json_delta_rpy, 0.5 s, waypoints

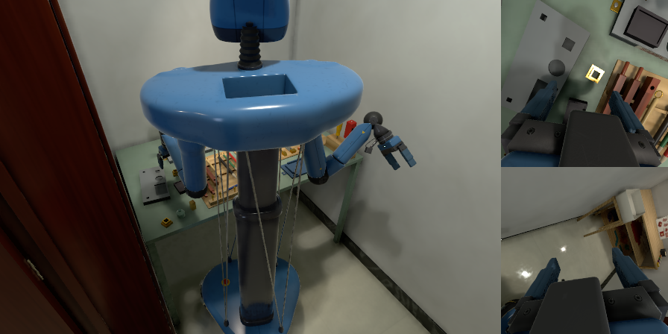R -3 -636 1091, -61 -47 -64, -71 -3 70, 94. L 418 368 915, 22 12 -97, 52 -86 1, 94. Base. Camera -889 134 1851, 78 -11 -61, -15 -99 -1

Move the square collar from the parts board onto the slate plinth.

{"right": {"position": {"x": 0.2, "y": 0.1, "z": 0.3}}, "left": {"position": {"x": 31.9, "y": -12.5, "z": -30.1}, "rotation": {"roll": 1.0, "pitch": -0.5, "yaw": -18.4}}, "base": {"forward": -0.4, "left": -0.3, "turn_left": 0.1}}
